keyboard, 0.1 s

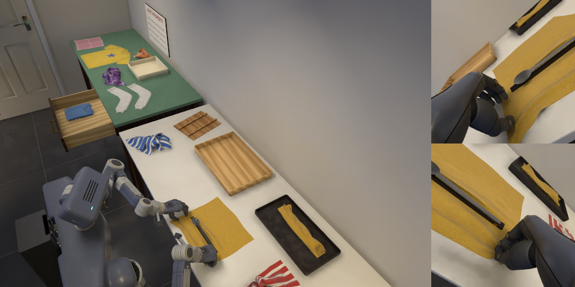R -38 1343 709, 2 100 1, 83 -2 55, 0, tips 15 38 125, 21 50 125, 4 48 126, -12 47 122, -28 49 109. L -174 1337 944, 27 95 14, -85 30 -44, 32, tips 15 -25 124, 21 -71 126, 4 -71 125, -13 -72 122, -28 -73 109. Base. Camera 2159, 0 66 75, 100 0 0

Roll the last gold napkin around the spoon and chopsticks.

L> k1 j2 z7
